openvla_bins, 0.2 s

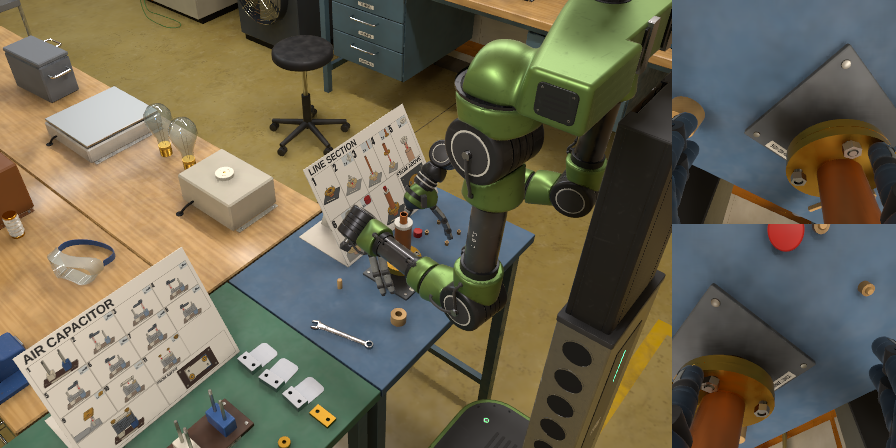R 234 33 1836, 8 91 40, 99 -12 7, 126, tips 0 -73 147, 12 74 146, -12 74 147. L 130 116 1748, 34 71 61, 4 -66 75, 126, tips 0 76 145, 12 -74 147, -12 -74 146. Base. Camera 2200, -4 -75 -66

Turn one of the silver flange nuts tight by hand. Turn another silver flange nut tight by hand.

130 136 119 128 128 128 255 128 128 127 128 128 128 128 128 128 117 135 120 128 128 128 255 128 128 128 128 128 128 128 128 128 128 128 128
